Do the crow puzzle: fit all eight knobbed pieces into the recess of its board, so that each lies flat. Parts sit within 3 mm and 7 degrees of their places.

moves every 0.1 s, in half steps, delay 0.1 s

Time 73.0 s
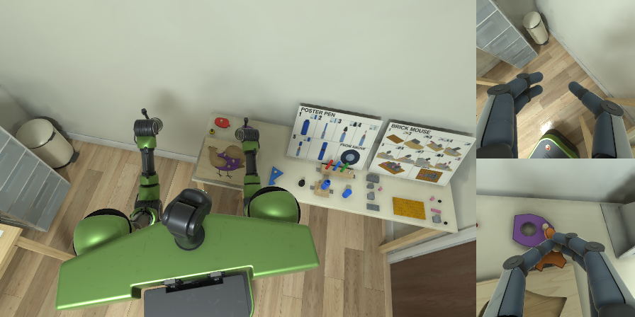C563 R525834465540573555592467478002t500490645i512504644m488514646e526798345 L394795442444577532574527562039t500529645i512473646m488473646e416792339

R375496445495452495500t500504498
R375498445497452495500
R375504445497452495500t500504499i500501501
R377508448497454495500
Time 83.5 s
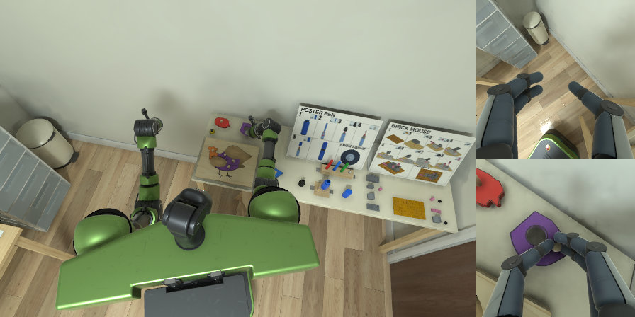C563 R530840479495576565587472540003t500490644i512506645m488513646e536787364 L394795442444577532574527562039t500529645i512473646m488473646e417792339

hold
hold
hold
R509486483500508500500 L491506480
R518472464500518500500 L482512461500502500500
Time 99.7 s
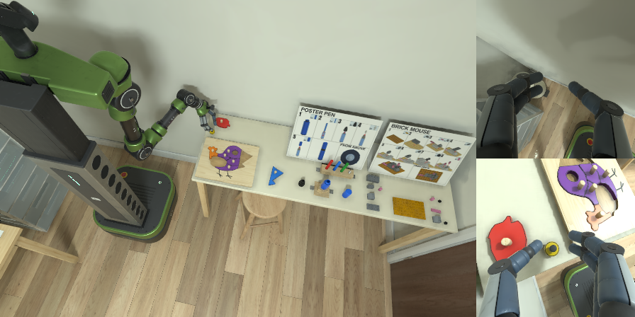C563 R472839480544578455457474413040t500471645i512528646m488528647e388805422 L255826540467577555594527518039t500529645i512473646m488473646e295803433

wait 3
R500512498t500505500i500496500m500495500
R500524500
R498532498500500502500t500505500i500496500m500495500
R498530500t500505500i500496500m500494500
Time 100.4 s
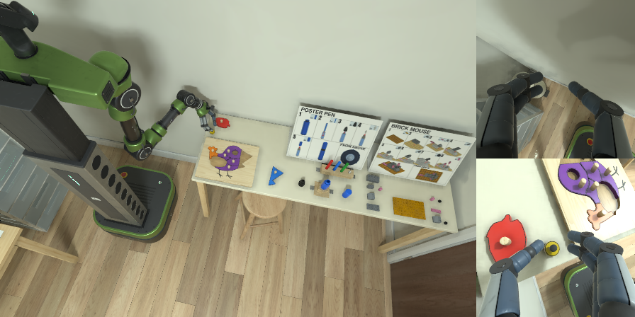C563 R472841480543578455457474413034t500474645i512525646m488524647e388805422 L255826540467577555594527518039t500529645i512473646m488473646e295803433

R498524498t500505500i500496500m500495500
R498518500t500505500i500496500m500494500
R500510500t500505500i500496500m500494500
Rt500505500i500496500m500494500
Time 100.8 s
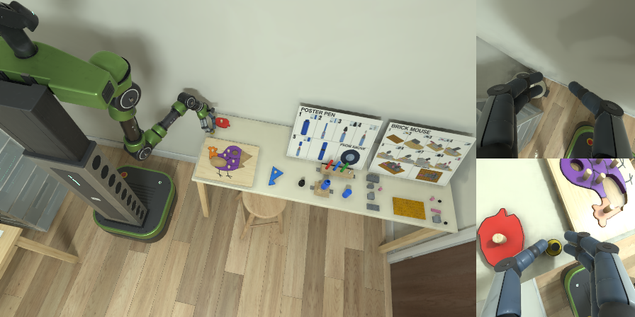C563 R472846480543578455457473414023t500480645i512521646m488519647e388805422 L255826540467577555594527518039t500529645i512473646m488473646e295803433

Rt500505500i500496501m500494500
Rt500505500i500496501m500495500
Rt500505500i500495500
Rt500501500i500494500m500499500
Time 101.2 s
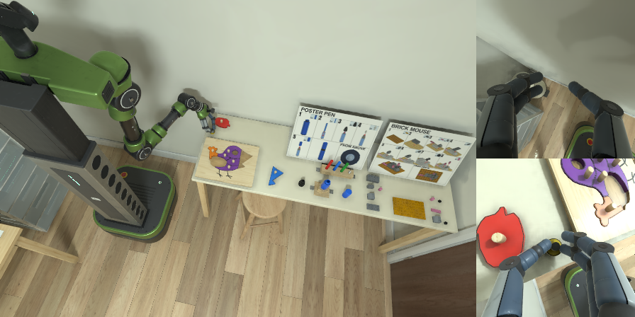C563 R472846480543578455457473413012t500485646i512517647m488512647e388805422 L255826540467577555594527518039t500529645i512473646m488473646e295803433

R498500498t500502499i500498499m500497499
R498498498t500505498i500497499m500494498
R498494498t500508497i500496498m500492497
R500486498t500508497i500496498m500491497
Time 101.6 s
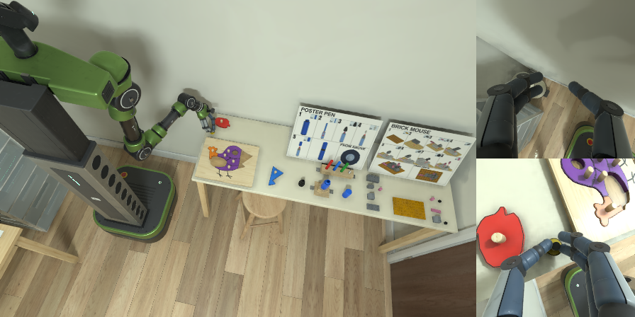C563 R472846480543578455457473413008t500487645i512512646m488512647e388805422 L255826540467577555594527518039t500529645i512473646m488473646e295803433

R500478498t500508497i500496498m500490496
R500470498
R500468498
R498470498m500489496
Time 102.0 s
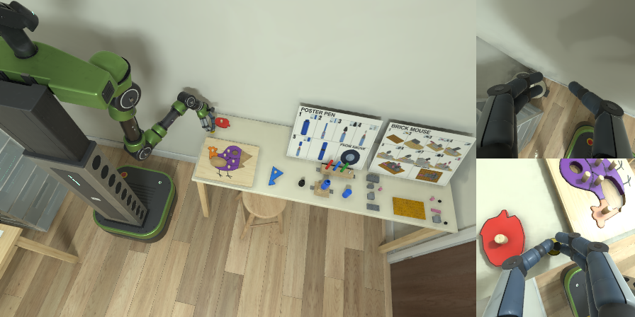C563 R472843480543578455458474413004t500489645i512508644m488512647e388805422 L255826540467577555594527518039t500529645i512473646m488473646e295803433

R500480498
hold
hold
R498498500
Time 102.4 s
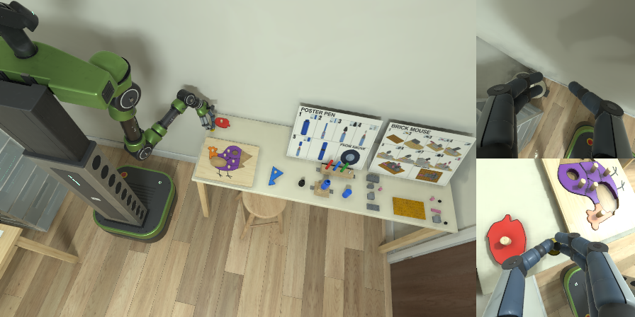C563 R472839480543578455458474413004t500489645i512507644m488512647e388805422 L255826540467577555594527518039t500529645i512473646m488473646e295803433

hold
hold
R510488485500494500500
R525478472498488502500
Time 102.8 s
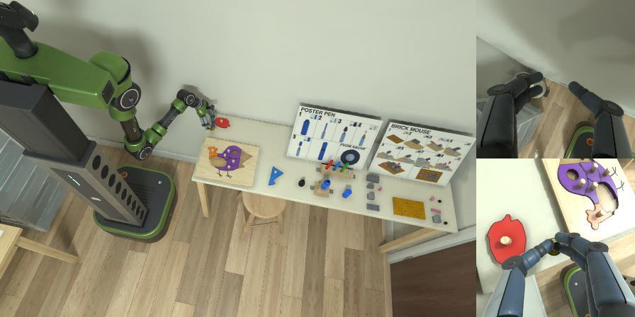C563 R472839480543578455458473413004t500489645i512507644m488512647e389805423 L255826540467577555594527518039t500529645i512473646m488473646e295803433

R544470450495480503500
R561468435495474503500
R576474421493468503500
R583480412493464503500
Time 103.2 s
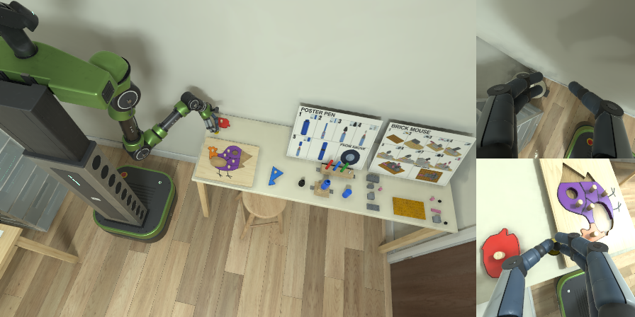C563 R480835472546578459469471410004t500489645i512507644m488512647e387805422 L255826540467577555594527518039t500529645i512473646m488473646e295803433

R586488409493462503500
R588496407493462503500
R583506412492464501500
R574514421492468501500
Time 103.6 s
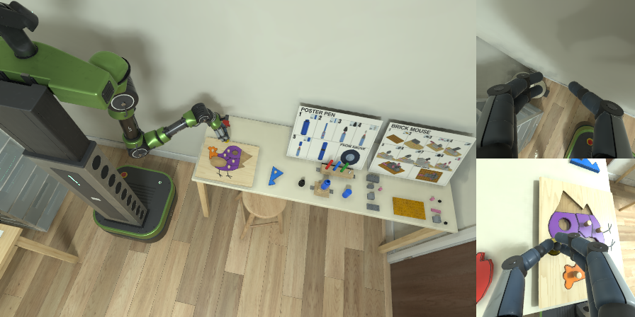C563 R495833456553578467490467406004t500489645i512507644m488512647e386805426 L255826540467577555594527518039t500529645i512473646m488473646e295803433

R557522438494476499500
R542528456496484499500
R525530474498492500500
R512528486t500506498m500488495
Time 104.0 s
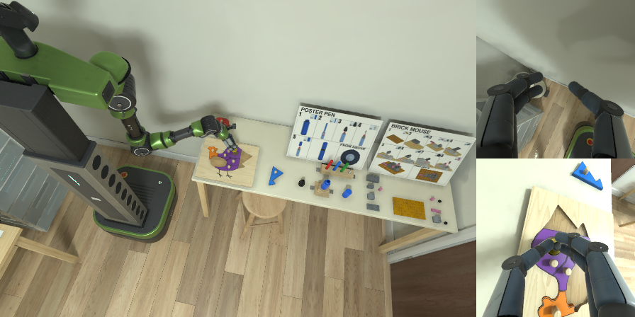C563 R505837446557577472503464407004t500489645i512507644m488512647e390805428 L255826540467577555594527518039t500529645i512473646m488473646e295803433

R503518492
hold
R498502498
hold
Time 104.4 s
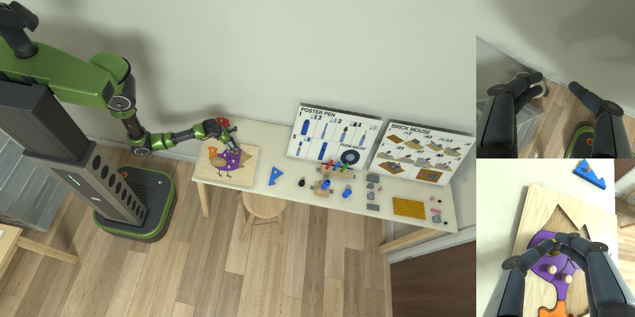C563 R506840445557577472504464407004t500489645i512507644m488512647e391805429 L255826540467577555594527518039t500529645i512473646m488473646e295803433

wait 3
R498502502
R498504502
R498508502500500502500
R500508500
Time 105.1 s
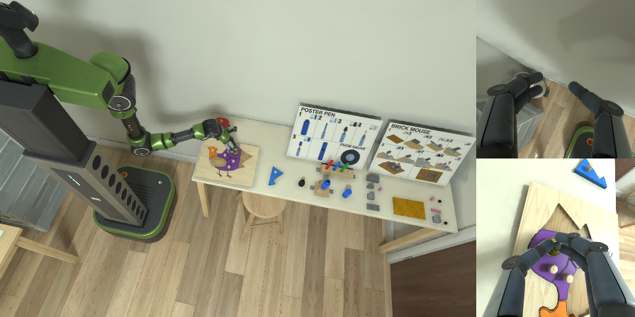C563 R506841446557577472504464407004t500489645i512507644m488512647e391805429 L255826540467577555594527518039t500529645i512473646m488473646e295803433

R500510500
R500512498
R498512498
R498508498
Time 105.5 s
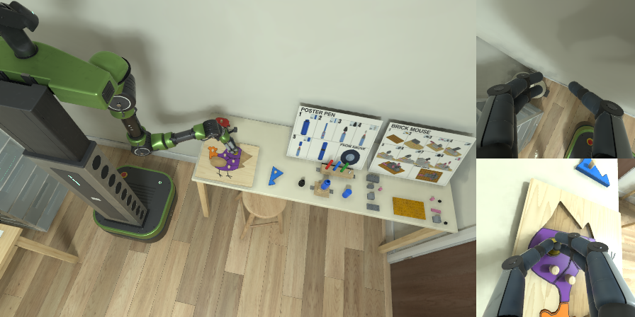C563 R506843446557578472504464407004t500489645i512507644m488512647e391805429 L255826540467577555594527518039t500529645i512473646m488473646e295803433

R498506500
hold
R500504500
R500504498
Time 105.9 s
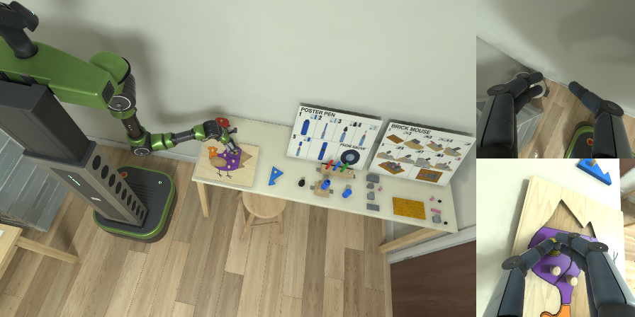C563 R506844446557578472504464407004t500489645i512507644m488512647e391805429 L255826540467577555594527518039t500529645i512473646m488473646e295803433

hold
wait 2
R500500498500502500500t500503499m500494498
R500500498500504500500t500499500m500499500
Rt500498500i500502500m500502500
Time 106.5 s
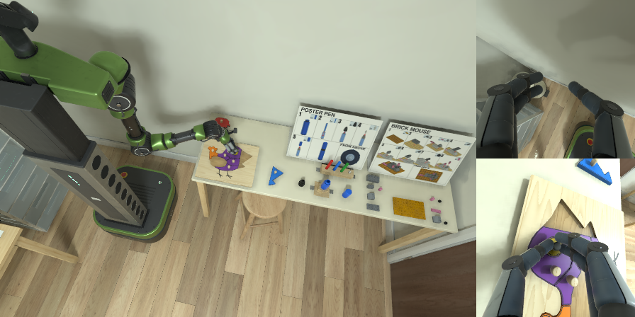C563 R506845446557578472504464407004t500489645i512507644m488512647e391805429 L255826540467577555594527518039t500529645i512473646m488473646e295803433

R500498498t500497500i500503500m500503500
R502484498500498500500t500496500i500505500m500504499
R509468495500496500500t500491500i500510501m500508499
R529454482502490498500t500485500i500517502m500514499
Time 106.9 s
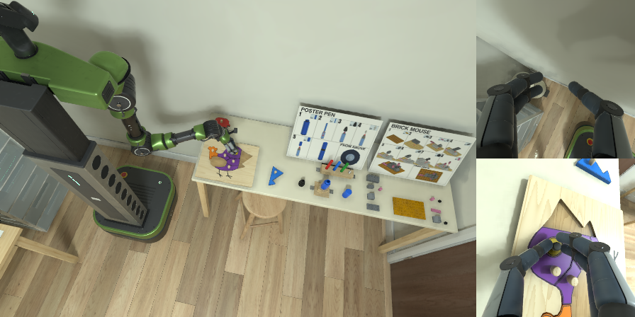C563 R506844446556578471503464407010t500486645i512510644m488515647e391805429 L255826540467577555594527518039t500529645i512473646m488473646e295803433

R553450470504486499500m500511500
R580456454504480499500
R600468443506476501500i500505501
R612480437506474499500
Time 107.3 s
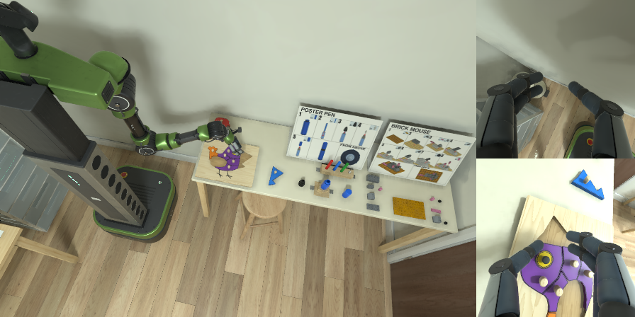C563 R514837442559578477509465407037t500472645i512525646m488527647e399805430 L255826540467577555594527518039t500529645i512473646m488473646e295803433

R616488434506472499500
R614494433506472499500
R614498431506472499500
R612502435506474501500
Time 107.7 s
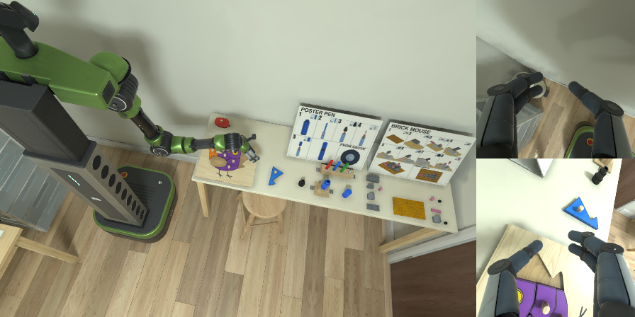C563 R533834431561578490524469408040t500471645i512527647m488527647e419802427 L255826540467577555594527518039t500529645i512473646m488473646e295803433

R607508438506474501500
R592512446506478501500
R576516456506482501500
R554518466504486501500
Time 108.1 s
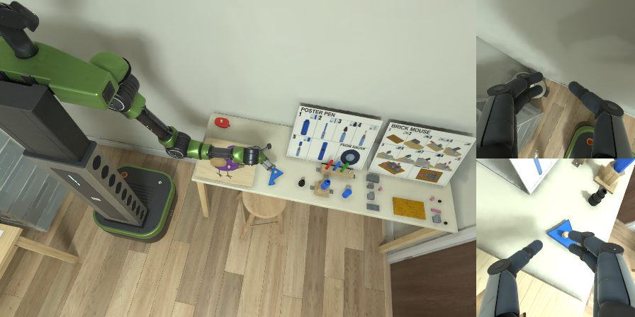C563 R552836421562579502539472412040t500471645i512527647m488527647e440793420 L255826540467577555594527518039t500529645i512473646m488473646e295803433

R536516477502490498500
R516512486
hold
R500498498500500500500
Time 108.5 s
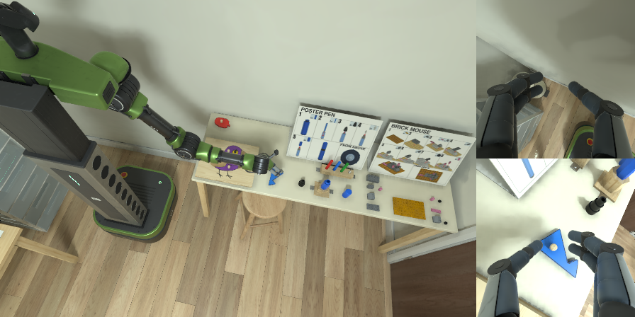C563 R560839416561579508544474414040t500471645i512527647m488527647e449786416 L255826540467577555594527518039t500529645i512473646m488473646e295803433

hold
hold
hold
hold
hold
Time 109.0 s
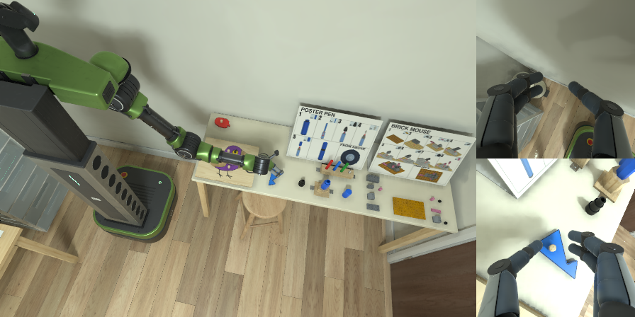C563 R560839416561579508545474414040t500471645i512527647m488527647e450785416 L255826540467577555594527518039t500529645i512473646m488473646e295803433

R498498502
hold
R496498501
hold
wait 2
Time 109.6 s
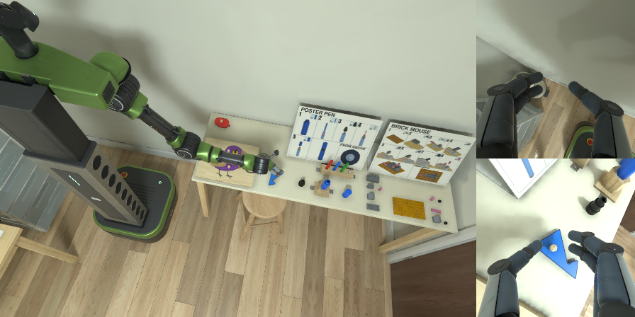C563 R560839416561579508545474414040t500471645i512527647m488527647e450786416 L255826540467577555594527518039t500529645i512473646m488473646e295803433

R498508500t500504500i500496500m500496500
R498520500i500495500m500495500
R498528500t500504500i500495500m500495500
R498530500500498500500t500504500i500495500m500495500
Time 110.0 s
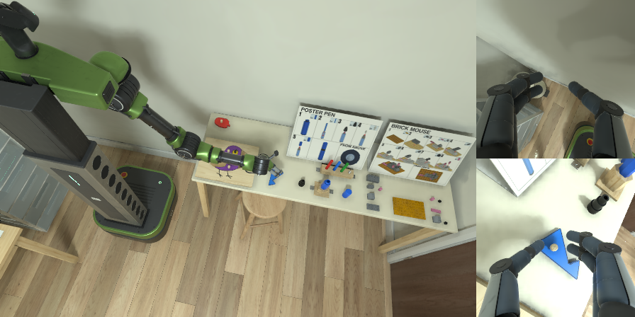C563 R560842416561579508544474414033t500474645i512524647m488524647e450786416 L255826540467577555594527518039t500529645i512473646m488473646e295803433

R498524500t500504500i500495500m500495500
R496518499t500504500i500495500m500495500
Rt500504500i500495500m500495500
Rt500504500i500495500m500495500
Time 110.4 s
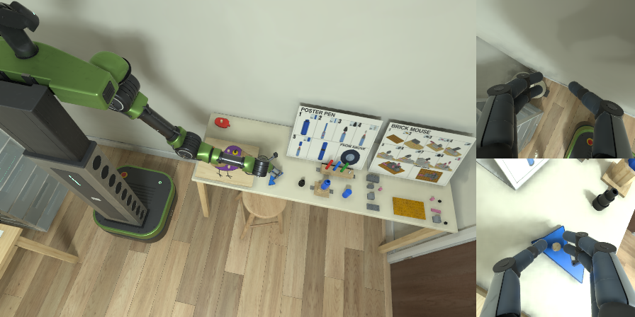C563 R560846416561579508545474415023t500479645i512518647m488518647e450785416 L255826540467577555594527518039t500529645i512473646m488473646e295803433

Rt500504500i500495500m500495500
Rt500504500i500495500m500495500
Rt500504500i500495500m500495500
Rt500504500
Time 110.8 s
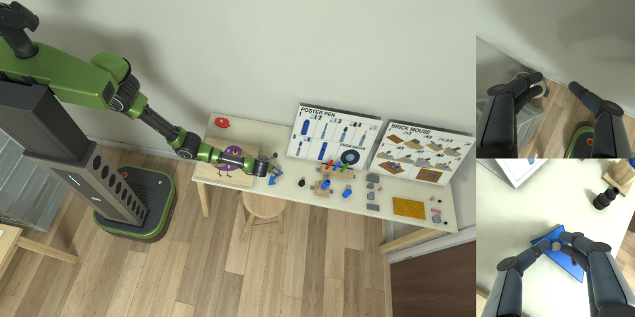C563 R560846416561579508545474415013t500483645i512513647m488513647e450785416 L255826540467577555594527518039t500529645i512473646m488473646e295803433

Rt500504501
Rt500500499
R498492498t500503498i500497499m500495498
R500486498t500505497i500495498m500493497
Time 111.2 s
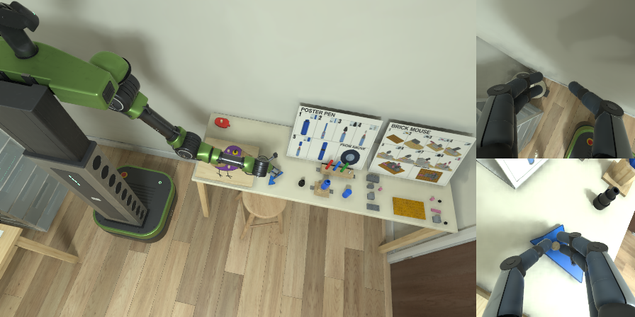C563 R560846416561579508545474415008t500486645i512510647m488512647e450785416 L255826540467577555594527518039t500529645i512473646m488473646e295803433

R500476500t500507498i500494498m500492497
R498468500t500506498i500496498
R496466499t500506498m500492497
R498468500m500491497
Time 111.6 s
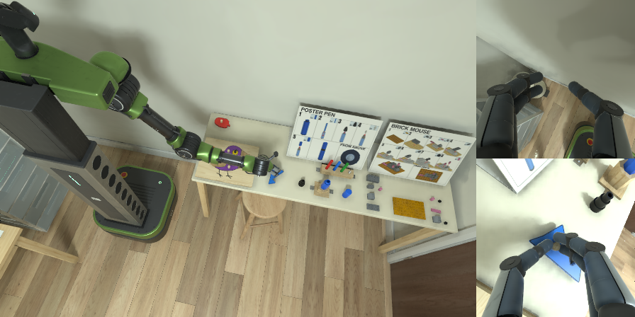C563 R560842416561579508545474415003t500488644i512505644m488511647e450785416 L255826540467577555594527518039t500529645i512473646m488473646e295803433

R498478500i500499500
hold
hold
hold
